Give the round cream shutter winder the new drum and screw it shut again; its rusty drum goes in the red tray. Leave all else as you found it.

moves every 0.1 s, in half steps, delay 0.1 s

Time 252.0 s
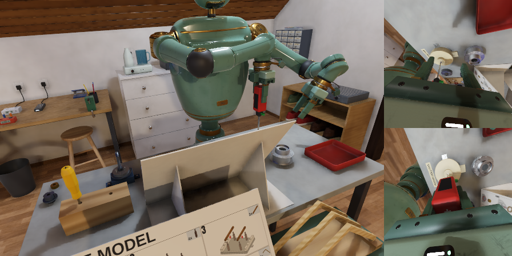C526 R565578470500600499537499407042e503528433 L603592462454588507486500401065e640560527

hold
hold
hold
hold
hold
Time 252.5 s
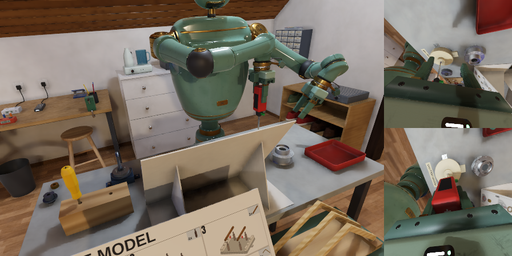C526 R565578470500600499537499407042e503528433 L603592462454588507486500401065e640560527

hold
hold
hold
hold
hold
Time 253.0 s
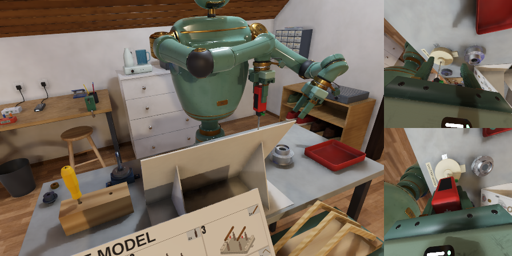C526 R565578470500600499537499407042e503529433 L603592462454588507486500401065e640560527

hold
hold
hold
hold
hold
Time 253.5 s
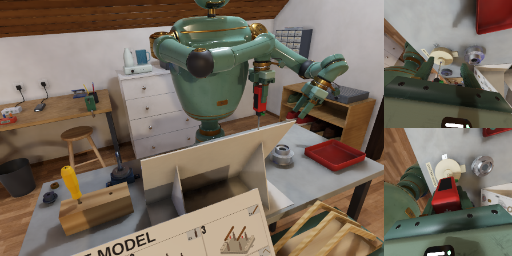C526 R565578470500600499537499407042e503529433 L603592462454588507486500401065e640560527

hold
hold
hold
hold
hold
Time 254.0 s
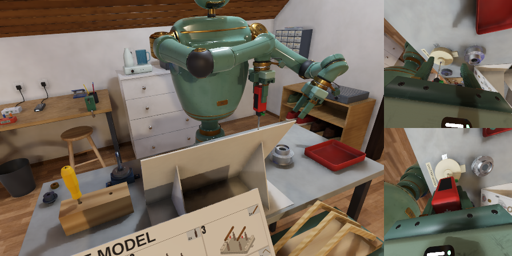C526 R565578470500600499537499407042e503529433 L603592462454588507486500401065e640560527

hold
hold
hold
hold
hold
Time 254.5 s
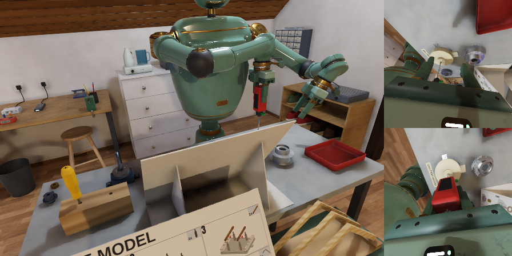C526 R565578470500600499537499407042e503529433 L603592462454588507486500401065e640560527

R497488499
R494468497
R474452492
R451450487
R425452479
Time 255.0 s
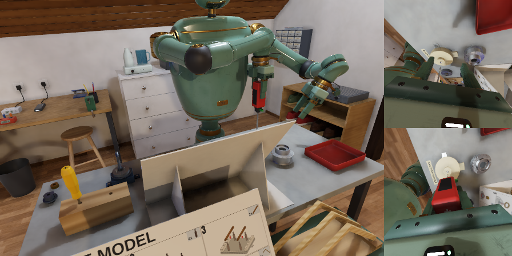C526 R560570469501600500537499407042e499524430 L603592462454588507486500401065e641560527

R411452471
R403454469e413480470
R399460471 L497500502
R397464470 L482506506500494493500
R396464469 L463514508501486486500
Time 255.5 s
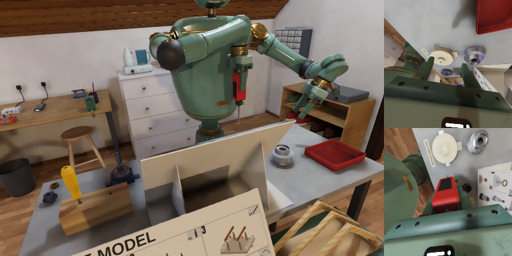C526 R536560461501600500537500407042e475518423 L602593462455589506487501401065e640560527

R397466468 L444520512502478480500
R398466469 L435524515504474475500
R396466469 L430526518503472473500
R396466469e378484526 L430524518503472473500e478516474
R397464468 L429524517504472475500e472516461
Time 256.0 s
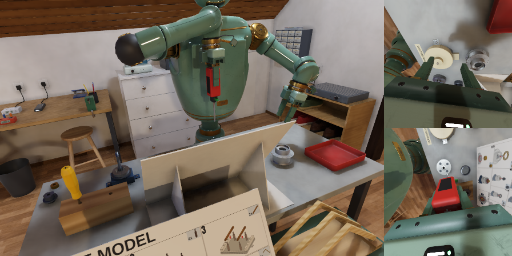C526 R512552453501600500537500407042e450514424 L587598465472596500508503400065e638563526

R397464468499500503500 L429524517505472474500e469512448
R396466469 L431524517505472474500
R397466470 L434524518504474475500
R398466469 L448530514502478480500
R401466470 L465536511501484486500
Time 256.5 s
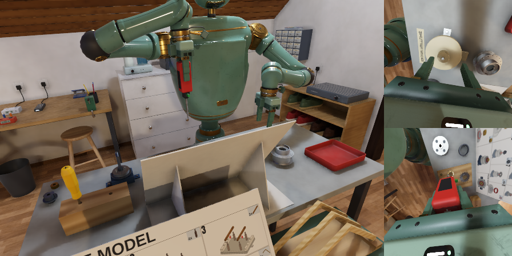C526 R485544445501600500538500407042e419510438 L569605470495600500532501405065e630565512

R412468473 L483536507
R429474479 L495528503
R450482486 L501516502
R467486492 L501506502
R484492496
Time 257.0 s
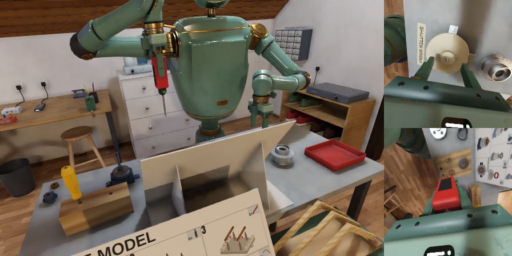C526 R467538439501600500538500407042e402510455 L566612471500600500537500407065e625569510

hold
hold
hold
hold
L499520503e489518513
L498540504e484530524
